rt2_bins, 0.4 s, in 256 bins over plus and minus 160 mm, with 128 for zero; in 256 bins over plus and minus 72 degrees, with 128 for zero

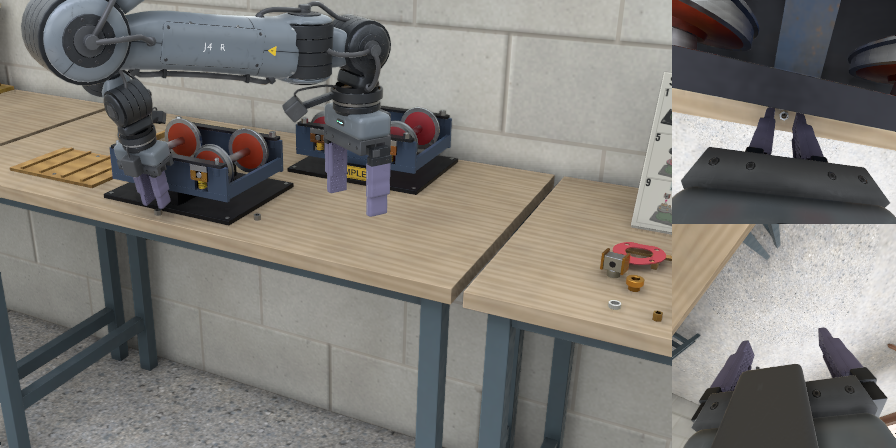R 160 -247 210, 0 0 -100, 0 -100 0, 94. L 61 326 35, 21 13 -97, 53 -85 0, 27. Base. Camera -439 -1191 638, 47 79 -39, 86 -52 0

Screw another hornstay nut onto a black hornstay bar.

0 128 128 128 128 128 128 0 128 128 116 128 128 128 228 128 128 128
